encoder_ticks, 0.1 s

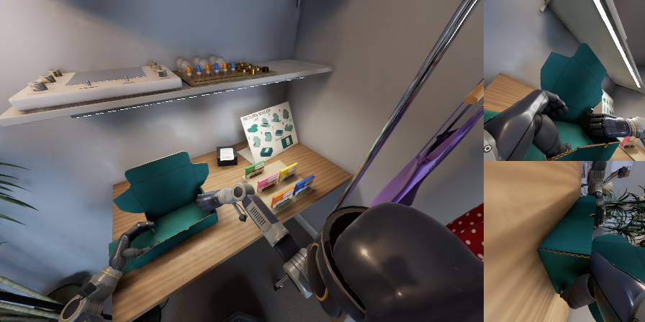R joints 39 20 -43 84 55 -57 -113, 572 -137 26, 74 -1 -67, -1 100 -2, 5, tips 10 36 122, 21 56 123, 4 57 124, -12 56 121, -27 59 109. L joints -21 10 42 70 92 -70 -37, 512 88 77, 11 -98 -17, -94 -5 -34, 54, tips 0 -6 122, 21 -75 125, 4 -75 126, -10 -75 121, -28 -78 109. Torso joints 580. Base. Camera 97 -42 652, 66 -40 -64, -52 -86 0
2491,2277,1559,3000,2670,1396,757,5,10,36,122,21,56,123,4,57,124,-12,56,121,-27,59,109,1813,2167,2531,2843,3090,1247,1632,54,0,-6,122,21,-75,125,4,-75,126,-10,-75,121,-28,-78,109,580,0,0,2048

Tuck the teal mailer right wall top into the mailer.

2498,2265,1561,2957,2725,1418,661,1,17,52,117,20,52,122,4,53,123,-13,55,121,-27,59,109,1814,2173,2533,2826,3094,1248,1624,53,3,-7,123,21,-79,125,4,-79,126,-13,-81,122,-28,-81,109,578,0,0,2048
